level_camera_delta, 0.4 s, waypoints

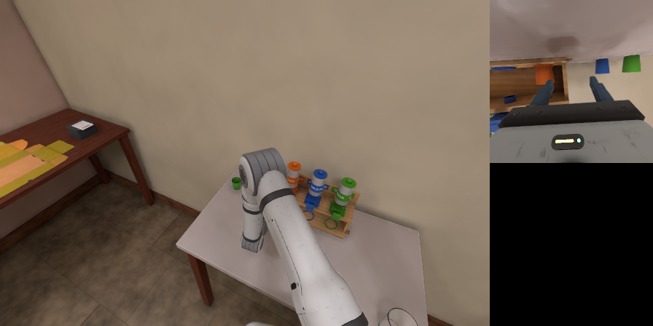R 98 796 618, 32 34 88, -94 1 34, 72. Base. Camera 856, 0 65 76, 100 0 0

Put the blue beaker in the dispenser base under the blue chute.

R444495586498478501500 B500500500
